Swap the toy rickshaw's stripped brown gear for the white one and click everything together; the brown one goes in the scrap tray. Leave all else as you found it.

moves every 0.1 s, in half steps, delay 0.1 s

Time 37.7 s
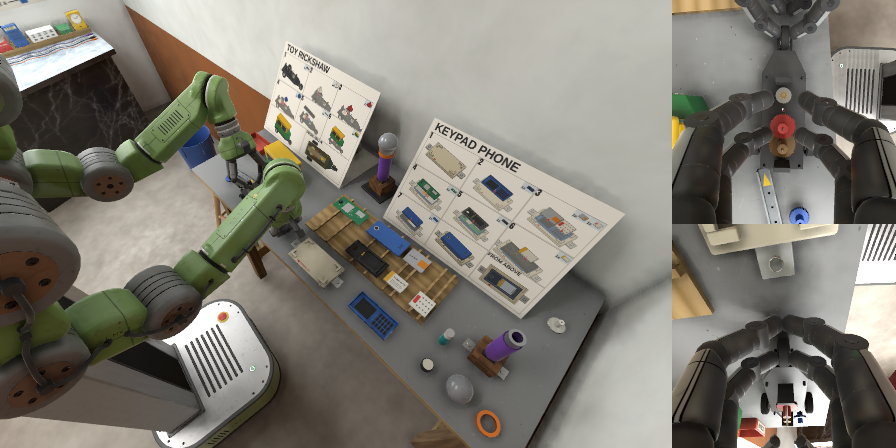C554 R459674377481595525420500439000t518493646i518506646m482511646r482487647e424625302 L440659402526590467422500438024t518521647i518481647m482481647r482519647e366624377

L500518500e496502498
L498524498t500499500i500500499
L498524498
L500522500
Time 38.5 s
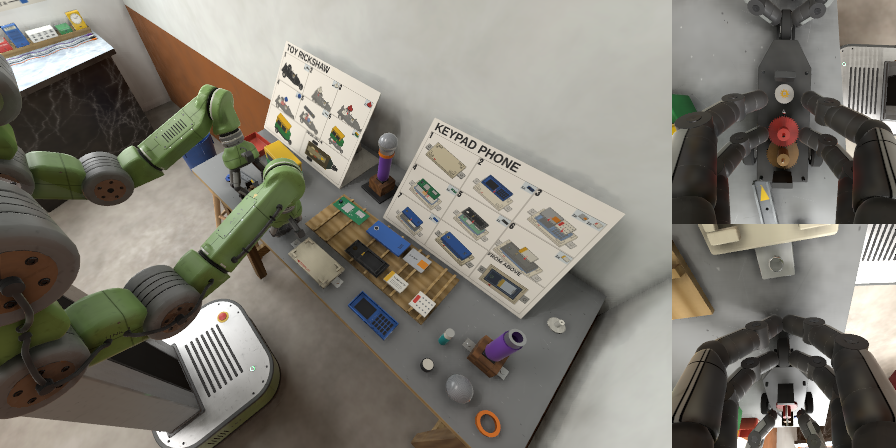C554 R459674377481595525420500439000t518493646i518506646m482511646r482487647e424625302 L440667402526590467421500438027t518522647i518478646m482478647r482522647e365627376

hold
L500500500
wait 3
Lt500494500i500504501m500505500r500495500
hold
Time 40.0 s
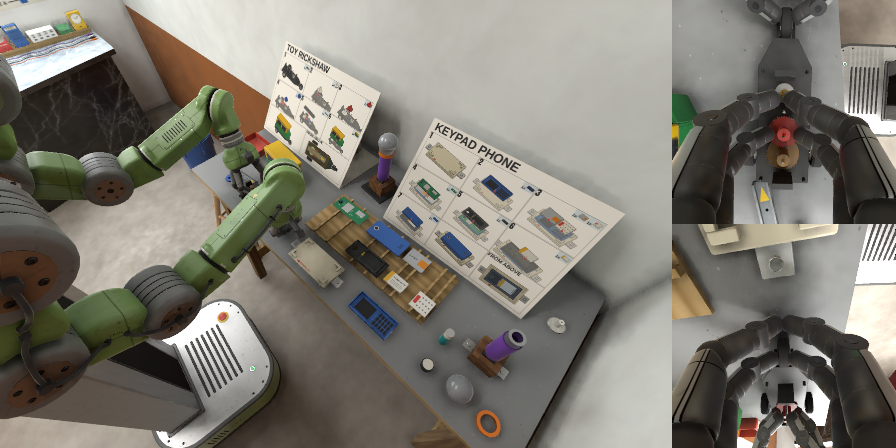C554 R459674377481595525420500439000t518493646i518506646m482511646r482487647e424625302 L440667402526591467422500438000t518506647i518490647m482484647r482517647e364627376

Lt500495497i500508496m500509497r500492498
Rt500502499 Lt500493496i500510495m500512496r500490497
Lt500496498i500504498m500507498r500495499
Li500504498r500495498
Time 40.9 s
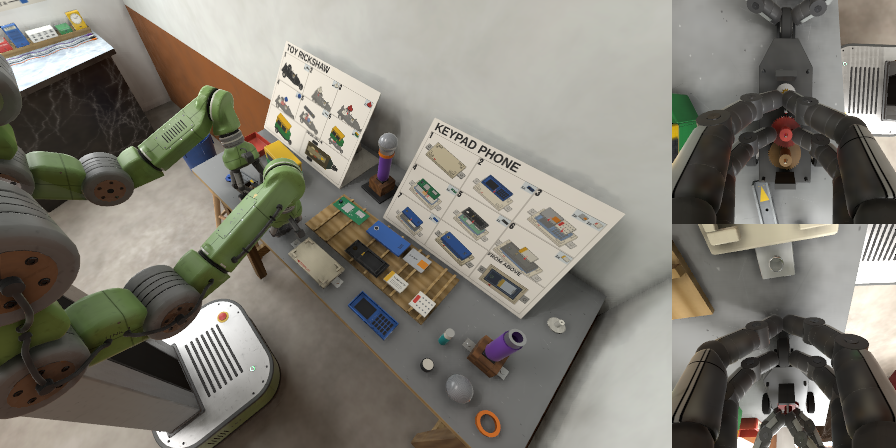C554 R459674377481595525420500439000t518493646i518506646m482511646r482487647e424625302 L440667402526591467422500438000t518504646i518492646m482486647r482515645e364627376

L500496498t500498499
hold
hold
hold
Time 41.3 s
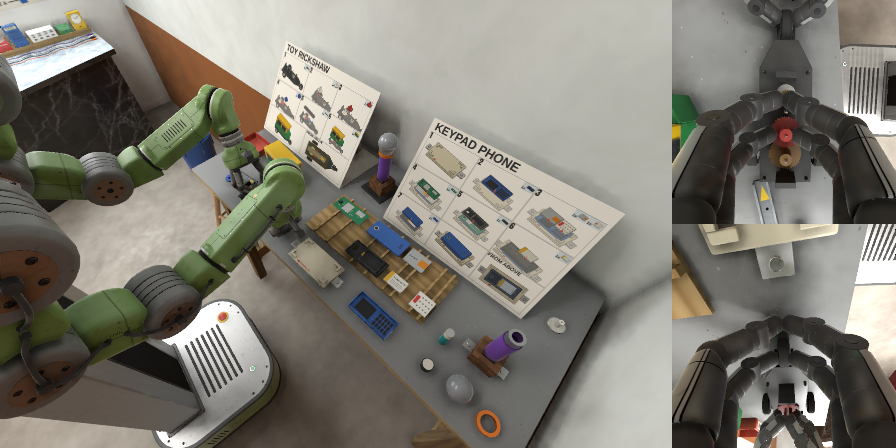C554 R459674377481595525420500439000t518493646i518506646m482511646r482487647e424625302 L440667402526590467422500438000t518505646i518492646m482486647r482515645e365627376

L498496498
L498494498
L500488500i500503498
L500482500
L498470498
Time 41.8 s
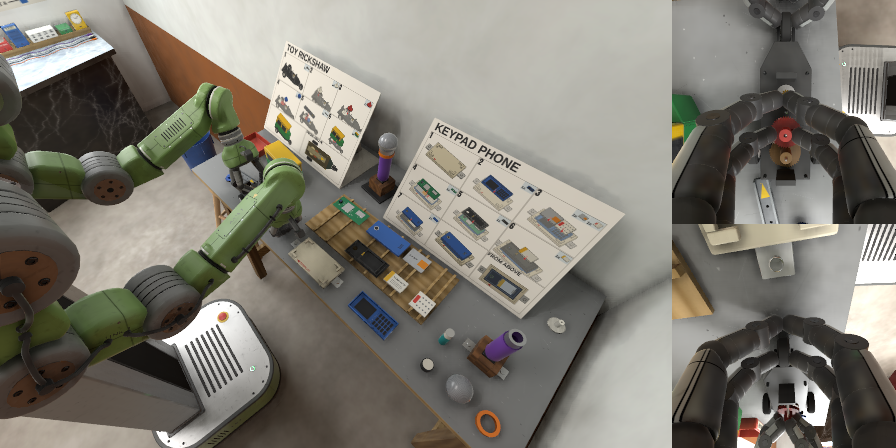C554 R459674377481595525420500439000t518493646i518506646m482511646r482487647e424625302 L440665402527590467422500438000t518505646i518492646m482488646r482514645e365626376

L498464498
L498464498
L500470498
L500482498
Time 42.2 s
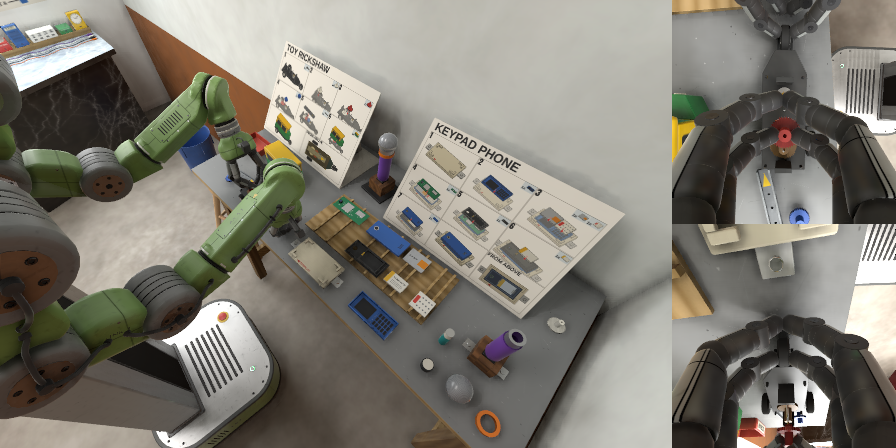C554 R459674377481595525420500439000t518493646i518506646m482511646r482487647e424625302 L440658402527591467422500438000t518505646i518492646m482489646r482514645e365624377

hold
hold
L500498500i500504499
L496498502
L484492514502496500500
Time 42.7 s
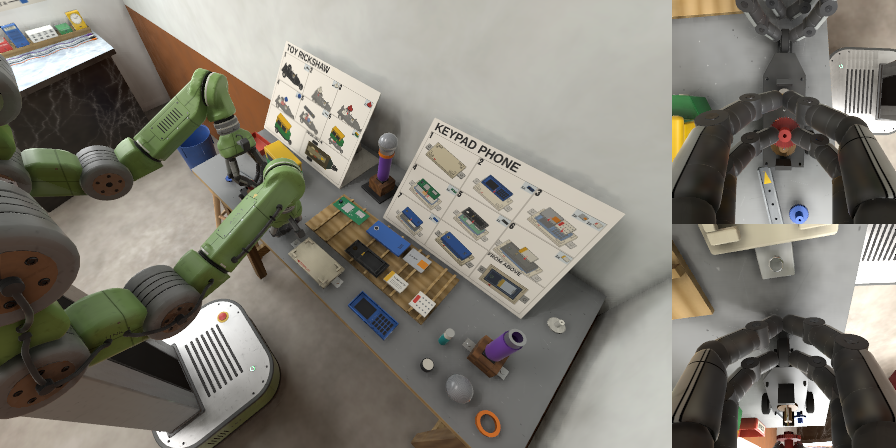C554 R459674377481595525420500439000t518493646i518506646m482511646r482487647e424625302 L440657402526590467422500438000t518505646i518492646m482489646r482514645e366623377

L470486530502488502500
L454488550502480502500
L440496562502474502500
Re500502500 L432500570502472502500e476492496
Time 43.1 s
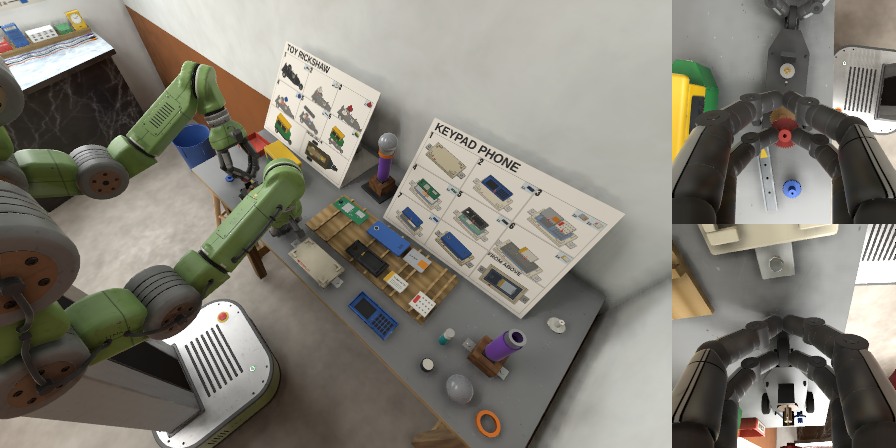C554 R459674377481595525420500439000t518493646i518506646m482511646r482487647e424625302 L433655410529591471428500430000t518505646i518492646m482489646r482514645e364622377

L430502572500472500500
L430506572500470500500
L430510572502470502500
L432512572502472502500
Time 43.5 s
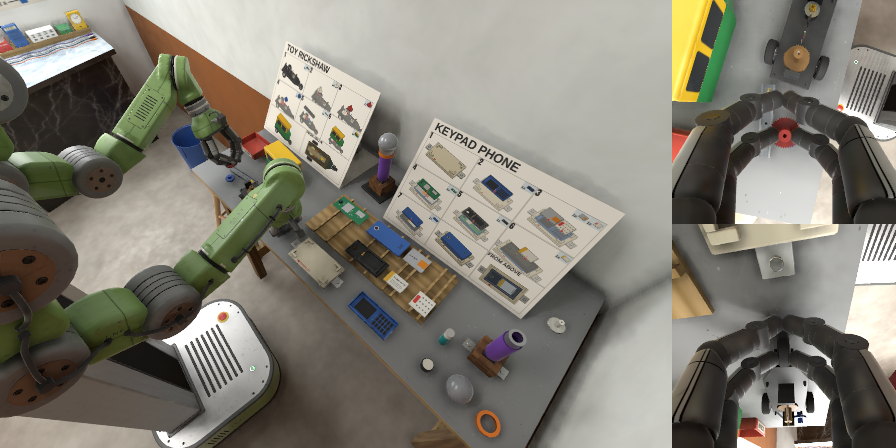C554 R459674377481595525420500439000t518493646i518506646m482511646r482487647e424625302 L419655425535591477445500417000t518505646i518492646m482489646r482514645e359621377

L432518572500472500500
Ri500496498 L434530568500472498500
L440540562500474500500
L456548546500482500500
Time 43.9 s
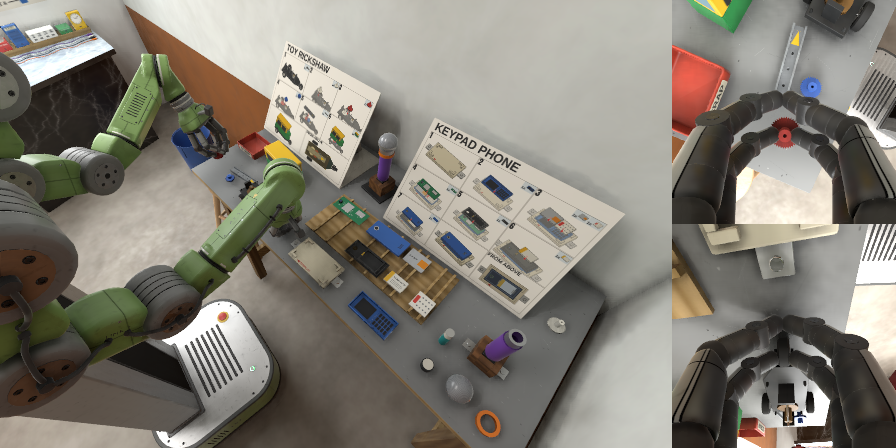C554 R459674377481595525420500439000t518493646i518506646m482511646r482487647e424625302 L405660440540590484463500407000t518505646i518492646m482489646r482514645e358623379

Re500502500 L474552526500488500500e496514502
L488546510
L496532502
L500520500
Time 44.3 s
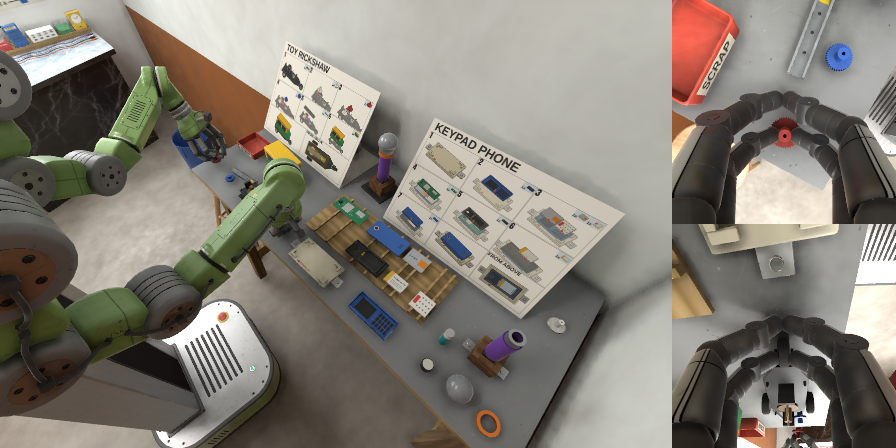C554 R459674377481595525420500439000t518493646i518506646m482511646r482487647e424625302 L400670446541590486469499405000t518505646i518492646m482489646r482514645e357627381

L500514498502500500500
hold
hold
hold
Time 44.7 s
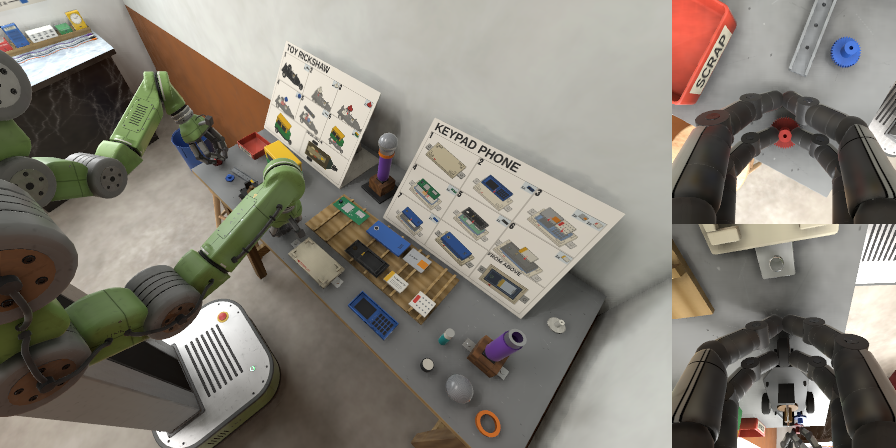C554 R459674377481595525420500439000t518493646i518506646m482511646r482487647e424625302 L400673446541590487469500405000t518505646i518492646m482489646r482514645e357628380

Lt500500499i500501499m500500499r500499500
L500498498t500510501i500492501m500493501r500506501
Lt500521501i500482501m500485501r500512501
L500496498t500522500i500480500m500484501r500514501
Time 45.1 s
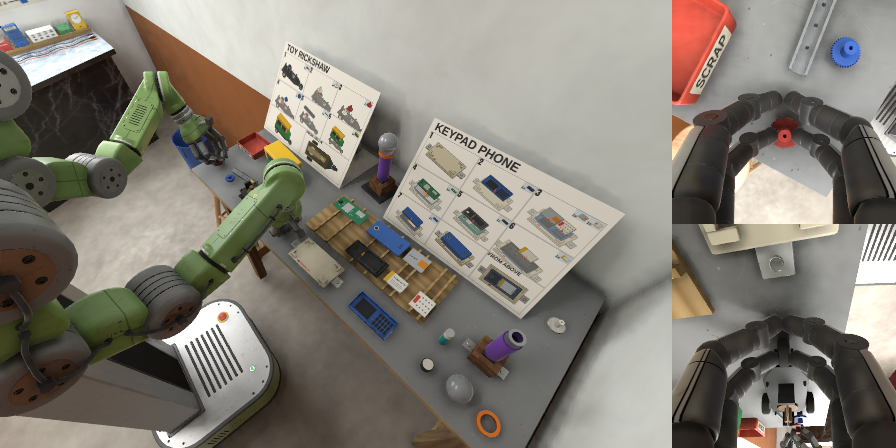C554 R459674377481595525420500439000t518493646i518506646m482511646r482487647e424625302 L400673446541590487469500405007t518511646i518488646m482485646r482516646e356628380

L504482494500502500500i500486500
L510466486500506500500
L526456470502512502500t500501500i500498500
L544454450502520502500
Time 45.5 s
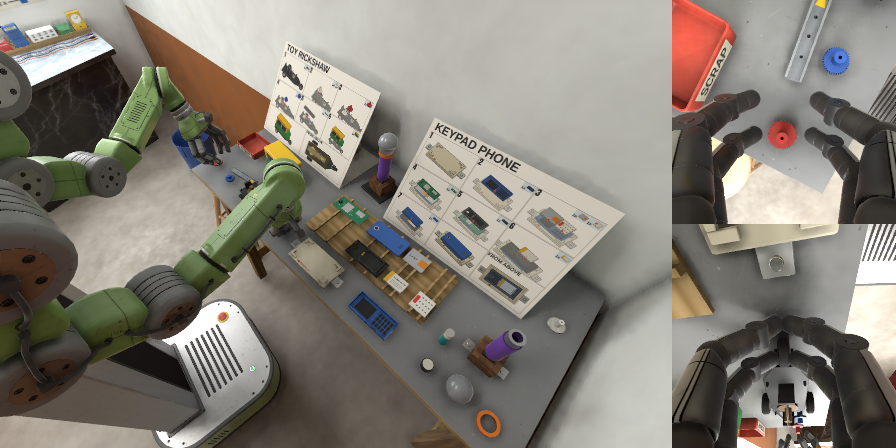C554 R459674377481595525420500439000t518493646i518506646m482511646r482487647e424625302 L402668444540591486467500406042t518529646i518471647m482472646r482528647e357627380

L558460438500528502500
L562472432500530502500
L564484430500530502500
L564488430498530500500
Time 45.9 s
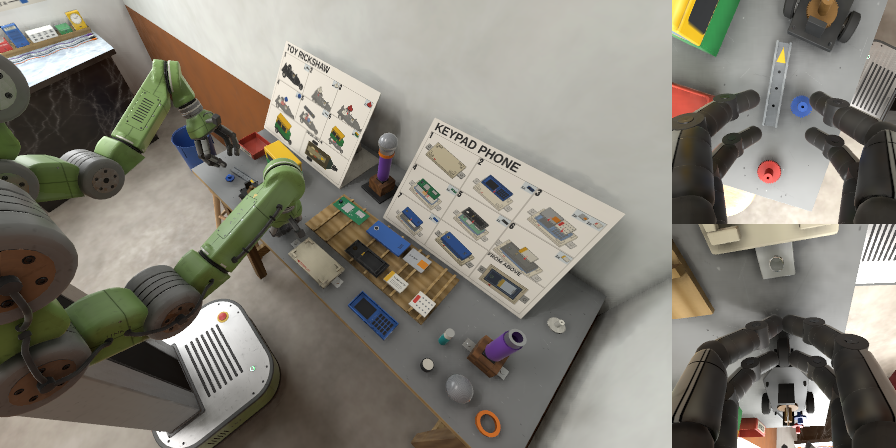C554 R459674377481595525420500439000t518493646i518506646m482511646r482487647e424625302 L414661431535592480449501414041t518529646i518471647m482471646r482529647e358624377

L564492432498532498500
L564494432498532498500
L564498432498530498500
L560500436498528498500
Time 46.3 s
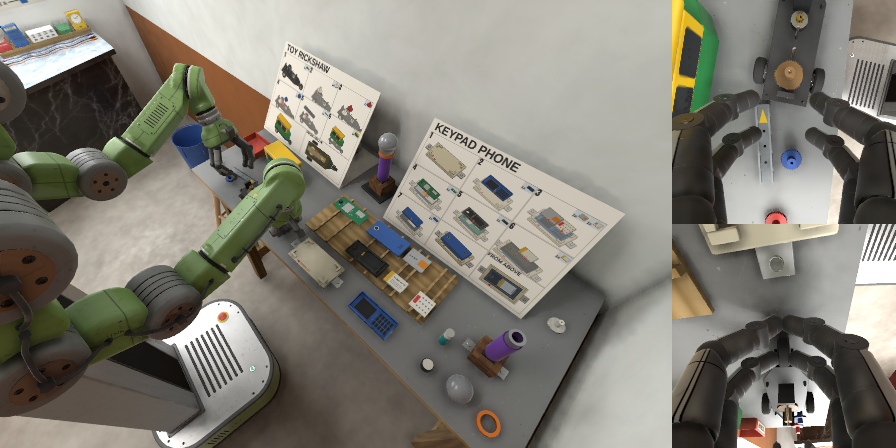C554 R459674377481595525420500439000t518493646i518506646m482511646r482487647e424625302 L427660417529592473431500427041t518529646i518471647m482471646r482529647e361624377

L546502448498522498500
Rt500502499 L532504464498516496500
L516502482
L504500494
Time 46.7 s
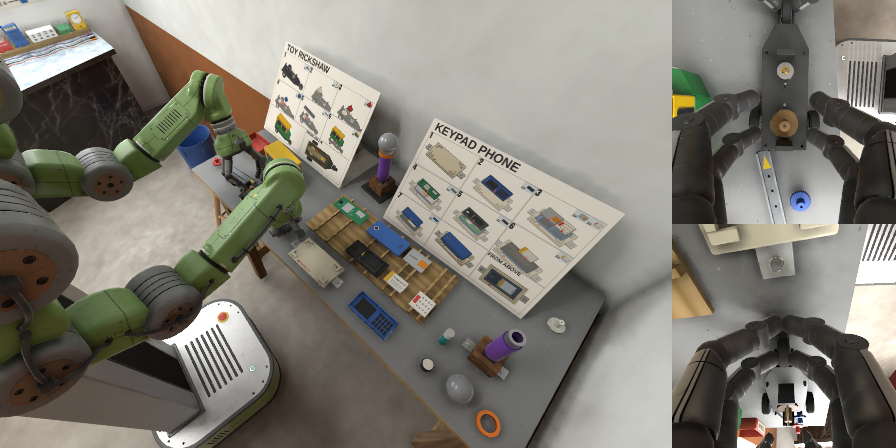C554 R459674377481595525420500439000t518493646i518506646m482511646r482487647e424625302 L436661407526591468421501438041t518529646i518471647m482471646r482529647e365624378

Le500488500
hold
hold
L498506498t500498500i500503500m500502500r500497500
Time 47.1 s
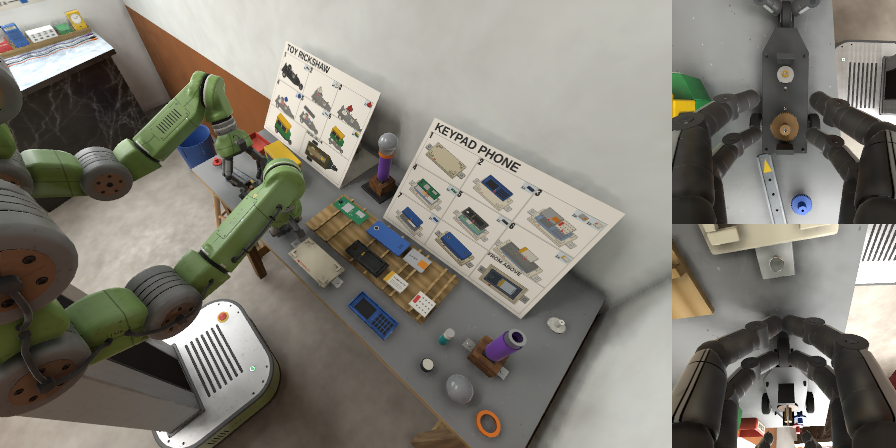C554 R459674377481595525420500439000t518493646i518506646m482511646r482487647e424625302 L436661407526591467421501438041t518529646i518471647m482471646r482529647e365624377

L498514498t500496500i500505500m500505500r500495500
Ri500497499 L498522498500498500500t500496500i500505500r500495500
L498524498t500496500i500505500m500505500r500495500
L498522498t500496500i500505500m500505500r500495500
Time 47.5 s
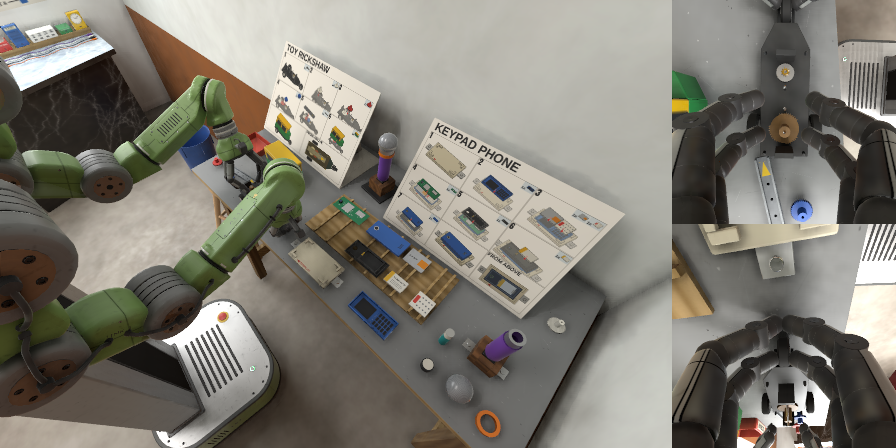C554 R459674377481595525420500439000t518493646i518506646m482511646r482487647e424625302 L436664406527591467422501438033t518525646i518476647m482476646r482524647e364625377

L500516498500500500500t500496500i500505500m500505500r500495500
L500510500t500496500i500505500m500505500r500495500
Lt500496500i500505500m500505500r500495500
Lt500496500i500505500m500505500r500495500
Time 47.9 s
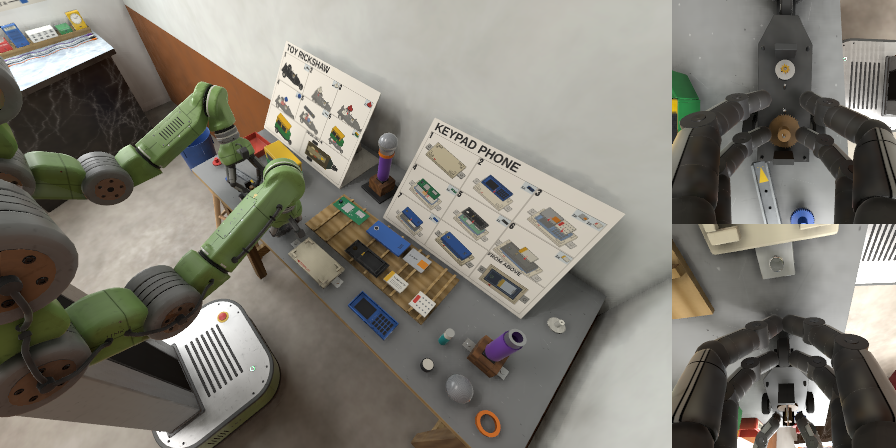C554 R459674377481595525420500439000t518493646i518506646m482511646r482487647e424625302 L436667406527591467422500438022t518520646i518482647m482481646r482518647e364627377

Lt500496500i500505500m500505500r500495500
Lt500496500i500505500m500505500r500495500
Lt500496500i500505500m500505500r500495500
Lt500496500i500505500m500505500r500499500
